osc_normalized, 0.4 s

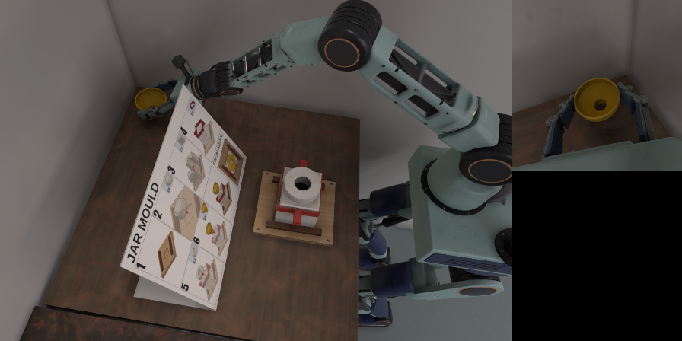R 816 -204 67, 84 -8 -54, -11 -99 -1, 86. Base. Camera 454 469 893, 3 -51 -86, -99 -14 4

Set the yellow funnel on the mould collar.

[-0.355, -0.040, 0.272, -0.005, -0.005, 0.034, -0.11, 0.000, 0.000, 0.000]
